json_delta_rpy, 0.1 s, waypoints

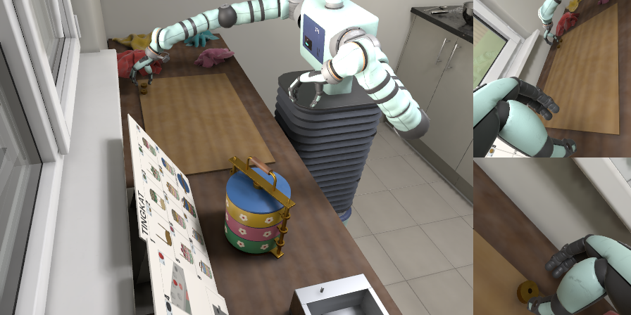R 743 -197 64, 0 1 -100, 100 0 0, 38, tips 13 14 105, 18 64 105, 3 65 105. L 316 400 274, 6 -6 -100, -70 71 -9, 38, tips 13 -14 104, 18 -65 105, 4 -65 105. Base. Camera 776 1235 796, -24 -74 -62, -96 27 5

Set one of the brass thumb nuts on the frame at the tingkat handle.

{"right": {"position": {"x": 1.0, "y": -1.6, "z": -40.4}, "rotation": {"roll": -0.1, "pitch": -0.1, "yaw": 0.0}, "thumb": {"thumb_x": 0.1, "thumb_y": -0.7, "thumb_z": 0.0}, "index": {"index_x": 0.0, "index_y": 0.1, "index_z": 0.6}, "middle": {"middle_x": 0.0, "middle_y": 0.7, "middle_z": -0.1}}, "left": {"position": {"x": 0.8, "y": -0.2, "z": -0.3}, "rotation": {"roll": 0.0, "pitch": -0.2, "yaw": 0.4}, "thumb": {"thumb_x": 0.1, "thumb_y": 0.3, "thumb_z": 0.0}, "index": {"index_x": 0.0, "index_y": 0.1, "index_z": 0.0}, "middle": {"middle_x": -0.1, "middle_y": -0.4, "middle_z": 0.2}}, "base": {"forward": 0.1, "left": -0.4, "turn_left": 0.0}}
